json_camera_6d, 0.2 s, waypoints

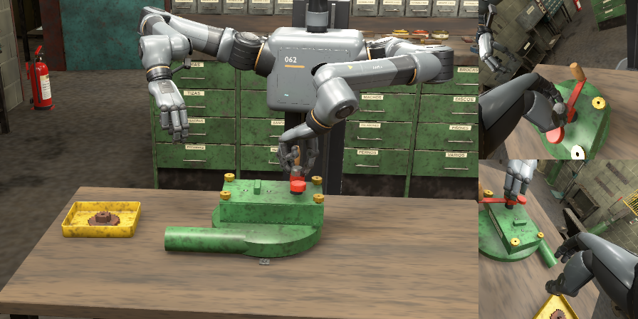R -162 -65 1529, -1 93 37, 40 35 -85, 51, tips 17 13 123, 27 80 125, 6 80 125, -13 40 67. L 144 21 1483, 0 93 37, 80 22 -56, 23, tips 17 -28 123, 25 -67 124, 6 -67 124, -13 -42 57. Base. Camera 763, 0 -93 -38
{"right": {"position": [-0.162, -0.065, 1.529], "rotation": [0.918, -0.141, 0.370, 0.396, 0.347, -0.850], "gripper": 0.051, "thumb": [0.017, 0.013, 0.123], "index": [0.027, 0.080, 0.125], "middle": [0.006, 0.080, 0.125], "ring": [-0.013, 0.040, 0.067]}, "left": {"position": [0.144, 0.021, 1.483], "rotation": [0.601, -0.294, 0.744, 0.800, 0.223, -0.558], "gripper": 0.023, "thumb": [0.017, -0.028, 0.123], "index": [0.025, -0.067, 0.124], "middle": [0.006, -0.067, 0.124], "ring": [-0.013, -0.042, 0.057]}, "base": [0.000, 0.000, 0.000]}

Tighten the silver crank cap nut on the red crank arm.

{"right": {"position": [-0.162, -0.064, 1.528], "rotation": [0.918, -0.143, 0.370, 0.396, 0.347, -0.850], "gripper": 0.051, "thumb": [0.017, 0.013, 0.123], "index": [0.027, 0.081, 0.125], "middle": [0.006, 0.080, 0.125], "ring": [-0.013, 0.041, 0.067]}, "left": {"position": [0.143, 0.020, 1.482], "rotation": [0.894, -0.165, 0.416, 0.448, 0.340, -0.827], "gripper": 0.008, "thumb": [0.018, -0.045, 0.118], "index": [0.024, -0.058, 0.122], "middle": [0.006, -0.059, 0.121], "ring": [-0.013, -0.041, 0.058]}, "base": [0.000, 0.000, 0.000]}
